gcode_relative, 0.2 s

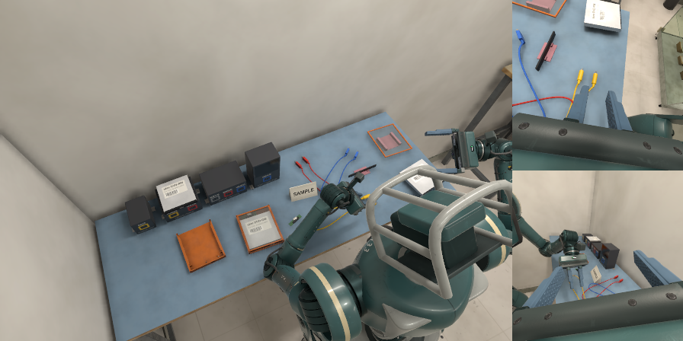R 315 -309 332, 42 91 -7, 85 -37 37, 110. L 340 -128 115, 2 -71 -70, -100 -3 0, 28. Base. Camera -62 410 1196, 52 -19 -83, -39 -92 -4

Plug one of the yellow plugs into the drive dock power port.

T2 G91 G1 X1.4 Y-7.5 Z-9.9
